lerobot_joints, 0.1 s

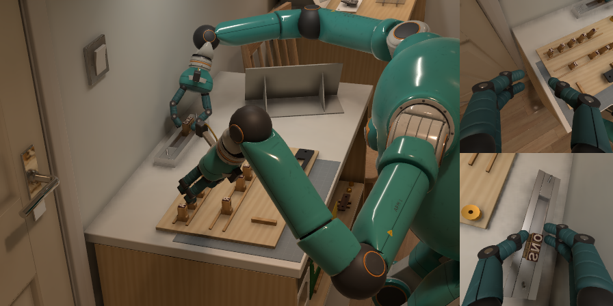R joints 101 63 -66 72 118 -64 10, 654 -145 46, 12 60 -79, 94 17 28, 24, tips 0 -21 146, 12 20 146, -12 20 147. L joints 35 74 36 118 -87 96 -92, 472 369 180, 50 -36 -79, -58 -81 0, 38, tips 0 28 145, 12 -27 146, -12 -27 146. Torso joints 357. Base. Camera 119 1546 943, 21 -85 -49, -97 -22 -4
{"right_j1.pos": 100.8, "right_j2.pos": 62.6, "right_j3.pos": -66.5, "right_j4.pos": 72.3, "right_j5.pos": 117.6, "right_j6.pos": -63.8, "right_j7.pos": 9.5, "right_grip.pos": 19, "right_thumb_x.pos": 0.0, "right_thumb_y.pos": -21.3, "right_thumb_z.pos": 145.7, "right_index_x.pos": 11.5, "right_index_y.pos": 19.7, "right_index_z.pos": 146.4, "right_middle_x.pos": -11.5, "right_middle_y.pos": 20.3, "right_middle_z.pos": 147.1, "left_j1.pos": 35.3, "left_j2.pos": 73.9, "left_j3.pos": 35.9, "left_j4.pos": 117.8, "left_j5.pos": -87.2, "left_j6.pos": 96.3, "left_j7.pos": -92.2, "left_grip.pos": 30, "left_thumb_x.pos": 0.0, "left_thumb_y.pos": 28.0, "left_thumb_z.pos": 145.3, "left_index_x.pos": 11.5, "left_index_y.pos": -26.8, "left_index_z.pos": 146.3, "left_middle_x.pos": -11.5, "left_middle_y.pos": -26.8, "left_middle_z.pos": 146.3, "t1.pos": 357.5, "forward.pos": 0.0, "left.pos": 0.0, "turn_left.pos": 0.0}

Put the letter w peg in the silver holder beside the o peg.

{"right_j1.pos": 101.2, "right_j2.pos": 62.8, "right_j3.pos": -66.4, "right_j4.pos": 72.4, "right_j5.pos": 117.6, "right_j6.pos": -64.1, "right_j7.pos": 9.8, "right_grip.pos": 19, "right_thumb_x.pos": 0.0, "right_thumb_y.pos": -22.3, "right_thumb_z.pos": 145.9, "right_index_x.pos": 11.5, "right_index_y.pos": 20.2, "right_index_z.pos": 146.3, "right_middle_x.pos": -11.5, "right_middle_y.pos": 20.8, "right_middle_z.pos": 147.2, "left_j1.pos": 35.3, "left_j2.pos": 73.9, "left_j3.pos": 36.0, "left_j4.pos": 117.8, "left_j5.pos": -87.2, "left_j6.pos": 96.3, "left_j7.pos": -92.2, "left_grip.pos": 30, "left_thumb_x.pos": 0.0, "left_thumb_y.pos": 27.9, "left_thumb_z.pos": 145.4, "left_index_x.pos": 11.5, "left_index_y.pos": -26.8, "left_index_z.pos": 146.1, "left_middle_x.pos": -11.5, "left_middle_y.pos": -26.8, "left_middle_z.pos": 146.1, "t1.pos": 357.5, "forward.pos": 0.0, "left.pos": 0.1, "turn_left.pos": 0.0}
